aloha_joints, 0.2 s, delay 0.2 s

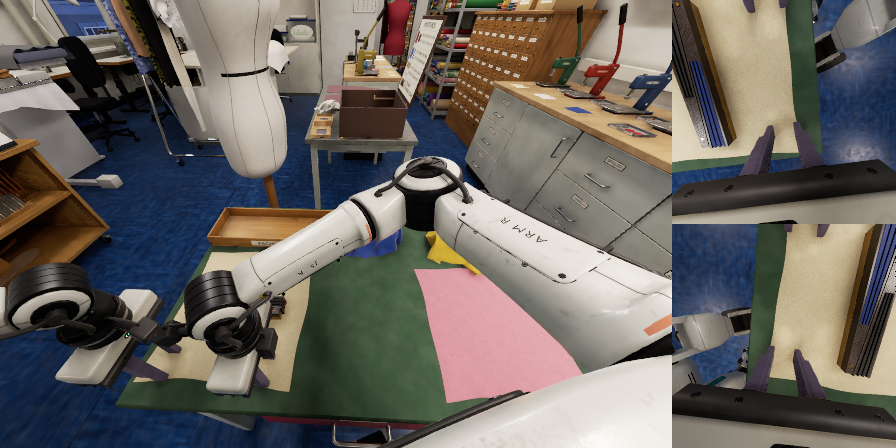R joints 85 0 -103 101 -98 79 33, 312 70 794, 0 0 -100, 94 -34 0, 35. L joints 92 59 -111 119 -99 72 132, 381 257 794, 0 0 -100, -94 33 0, 36. Torso joints 324. Base. Head -17 43. Camera 149 -25 1298, 70 -22 -68, -30 -95 0
[1.605, 1.030, -1.944, 2.075, -1.726, 1.259, 2.298, 0.28, 1.478, -0.004, -1.796, 1.771, -1.711, 1.373, 0.576, 0.27, 0.324, 0.000, 0.000, 0.000, -0.301, 0.752]

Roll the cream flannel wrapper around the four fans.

[1.599, 1.030, -1.944, 2.068, -1.726, 1.253, 2.293, 0.28, 1.473, -0.005, -1.801, 1.766, -1.716, 1.368, 0.572, 0.25, 0.324, 0.000, 0.000, 0.000, -0.302, 0.752]
